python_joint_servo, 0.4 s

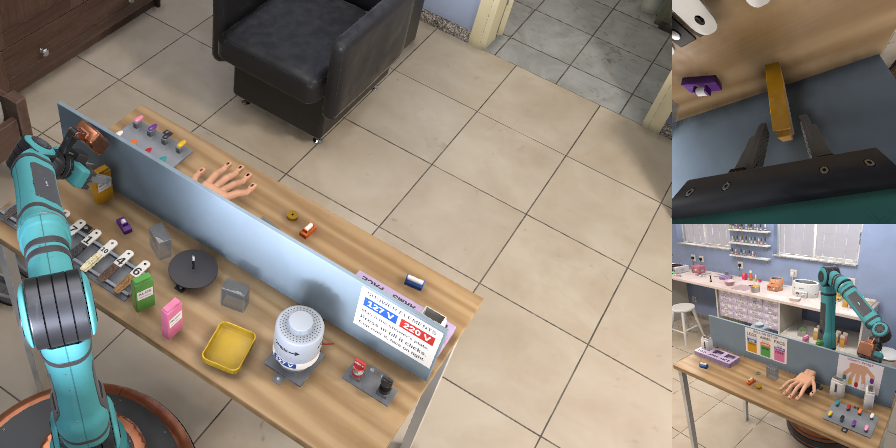R joints -53 -12 124 -51 56 87, 488 328 96, 71 -12 -69, 16 99 0, 44. Base. Camera -483 -758 1583, 61 27 -75, 53 -84 13
arm.servo_j([-0.923, -0.217, 2.161, -0.883, 0.974, 1.524])
arm.gripper.move(0.044)
base.move(0.000, 0.000, 0.000)

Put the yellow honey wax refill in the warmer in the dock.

arm.servo_j([-0.922, -0.217, 2.161, -0.882, 0.973, 1.522])
arm.gripper.move(0.030)
